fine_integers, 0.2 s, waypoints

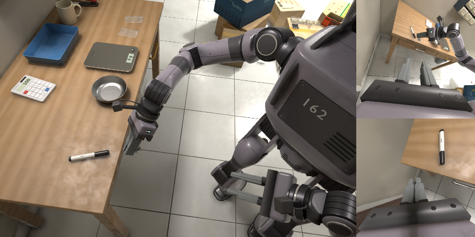R 510 -332 116, 61 11 -79, -24 -92 -31, 6. L 381 -41 249, 33 -79 -52, -75 -55 36, 28. Camera 629 10 798, -38 -42 -83, -79 61 5
50990,-33159,11601,-27313,4814,-8977,636,38117,-4105,24882,21035,-8167,8728,2789

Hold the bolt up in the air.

50682,-28122,12085,-26552,3504,-8566,0,39019,-4145,23313,21944,-6814,7516,2789
